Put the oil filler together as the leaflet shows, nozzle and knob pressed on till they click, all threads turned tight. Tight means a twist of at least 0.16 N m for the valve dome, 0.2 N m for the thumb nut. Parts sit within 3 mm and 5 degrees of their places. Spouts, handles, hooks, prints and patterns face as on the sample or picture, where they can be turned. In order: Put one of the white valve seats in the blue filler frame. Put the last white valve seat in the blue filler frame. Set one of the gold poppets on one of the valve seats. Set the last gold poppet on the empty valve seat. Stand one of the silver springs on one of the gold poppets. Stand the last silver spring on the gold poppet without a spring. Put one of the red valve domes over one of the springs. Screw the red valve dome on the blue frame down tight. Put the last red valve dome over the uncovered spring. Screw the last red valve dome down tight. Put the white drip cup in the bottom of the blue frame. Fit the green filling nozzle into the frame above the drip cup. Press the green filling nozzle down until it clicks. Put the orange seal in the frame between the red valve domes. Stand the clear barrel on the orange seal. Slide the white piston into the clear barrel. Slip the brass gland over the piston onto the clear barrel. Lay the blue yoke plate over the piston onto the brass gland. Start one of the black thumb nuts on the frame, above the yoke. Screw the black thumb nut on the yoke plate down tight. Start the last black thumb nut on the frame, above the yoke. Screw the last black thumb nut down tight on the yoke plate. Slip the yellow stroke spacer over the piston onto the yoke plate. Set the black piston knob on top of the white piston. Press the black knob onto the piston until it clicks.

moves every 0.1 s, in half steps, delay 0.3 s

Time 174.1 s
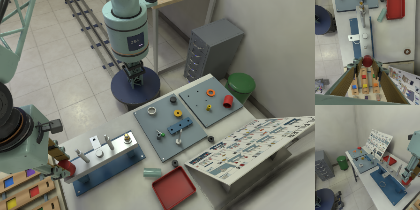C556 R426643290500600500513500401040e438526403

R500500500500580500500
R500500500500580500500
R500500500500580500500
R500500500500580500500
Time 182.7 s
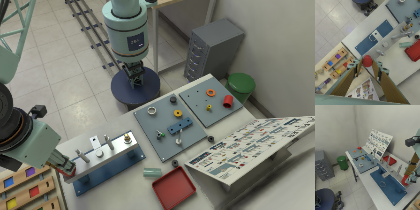C556 R426643290500600500595500468040e438526403

R498500500500580500500
R498500500500580500500
R500500500500580500500
R500500500500580500500
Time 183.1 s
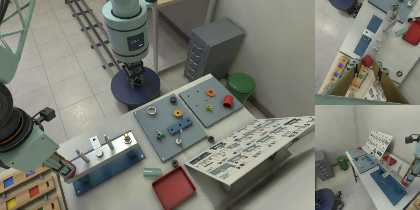C556 R426643290500600500568500427039e438526403

R500500500500580500500
R498500500500580500500
R498500500500580500500
R498500500500580500500
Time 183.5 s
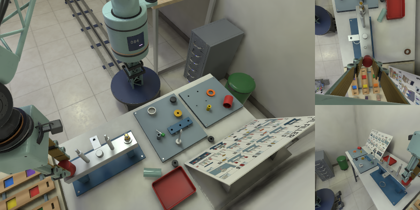C556 R426643290500600500521500402039e438526403

R500500500500580500500
R500500500500580500500
R500500500500580500500
R498500502500580500500
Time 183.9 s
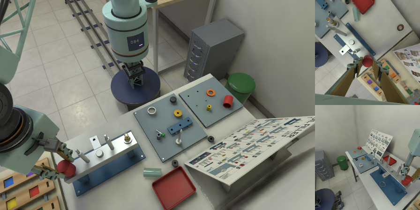C556 R426644290500600500460500409039e438526403

R498500502500580500500
R500500502500580500500
R500500500500580500500
R500500500500580500500
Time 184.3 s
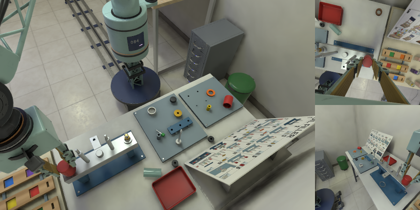C556 R426644290500600500410500456039e438526403

R500500502500580500500
R500500502500580500500
R500500502500580500500
R500500500500580500500
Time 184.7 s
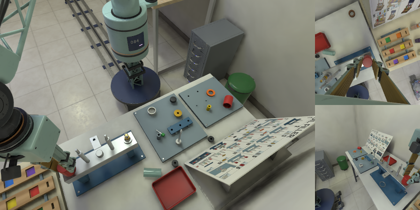C556 R426644290500600499401500517039e438526404

R500500500500580498500
R500500500500582498500
R500500500500582500500
R500500500500580500500
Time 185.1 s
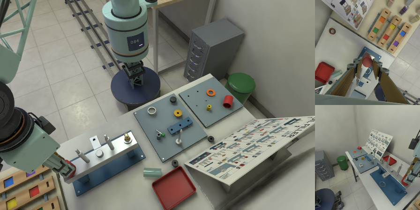C556 R426644290500600500430500571039e438526403

R500500500500578498500
R500500500500580500500
R500500500500582500500
R500500500500580500500
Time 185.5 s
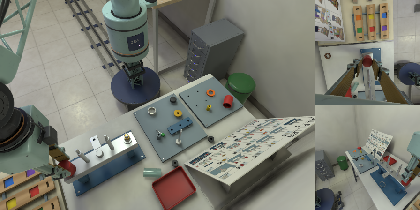C556 R426644290500600500484500599039e438526403

R500500500500580500500
R500500500500580500500
R500500500500580500500
R500500500500580500500
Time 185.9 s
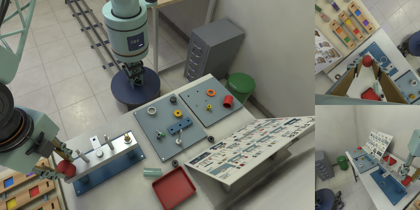C556 R426644290500600500545500589039e438526403

R500500500500580500500
R500500500500580500500
R500500500500576500500
R500500500500546500500
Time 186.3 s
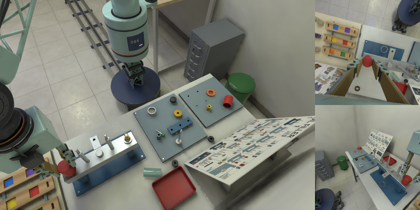C556 R426644290500600500585500553039e438526403

R500500500500514500500
hold
hold
R500500500500500500510
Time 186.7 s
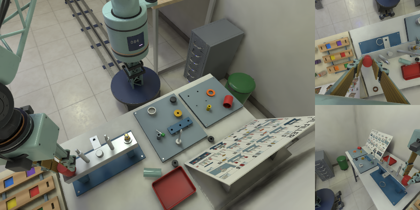C556 R426644290500600500599500512039e438526403

R500500500500500500507
hold
hold
R500500500500482500500
R500500500500450500500
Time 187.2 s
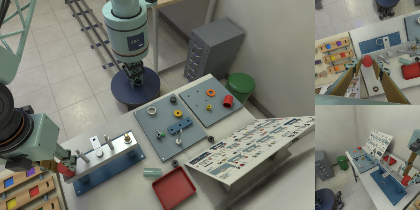C556 R426644290500600500599500512050e438526403

R500500500500428500500
R500500500500420500500
R500500500500420500500
R500500500500422500500
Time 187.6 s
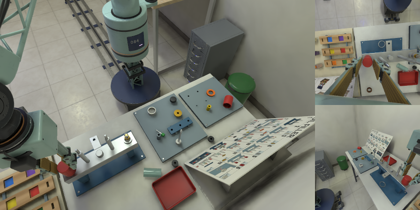C556 R426644290500600500590500543047e438526403

R500500500500422500500
R500500500500422500500
R500500500500420500500
R500500500500422500500
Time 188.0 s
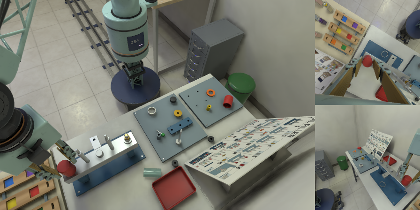C556 R426644290500600500549500587047e438526403

R500500500500422500500
R500500500500422500500
R500500500500422500500
R500500500500422500500
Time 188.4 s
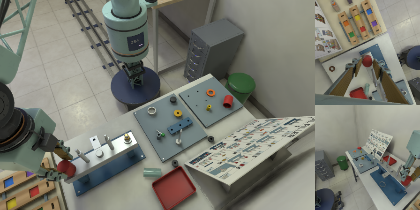C556 R426644290500600500497500600047e438526403

R500500500500420500500
R500500500500420500500
R500500500500422500500
R500500500500422500500
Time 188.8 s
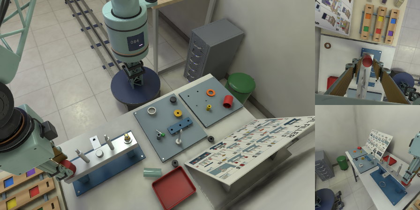C556 R426644290500600500434500575047e438526403

R500500500500422500500
R500500500500422500500
R500500500500422500500
R500500500500422500500
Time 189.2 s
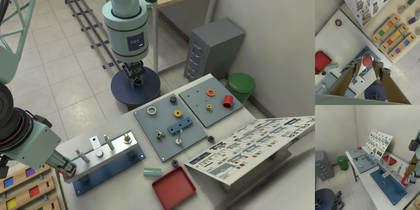C556 R426644290500600500403500524047e438526403

R500500500500422500500
R500500500500420500500
R500500500500422502500
R500500500500422502500
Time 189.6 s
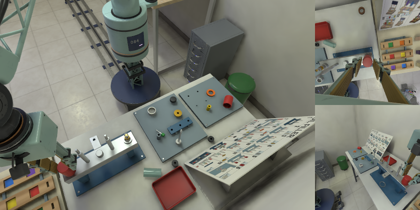C556 R426644290501600500407500464047e437526403

R500500500500422500500
R498500500500440500500
R500500500500472500500
hold
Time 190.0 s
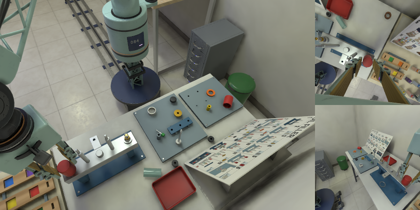C556 R426644290500600500444500417047e438526403

hold
hold
R500500500500500500488
hold
hold
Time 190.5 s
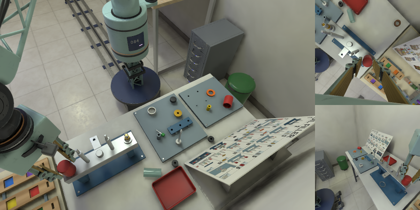C556 R426644290500600500455500411047e438526403

hold
hold
hold
R500500500500520500492
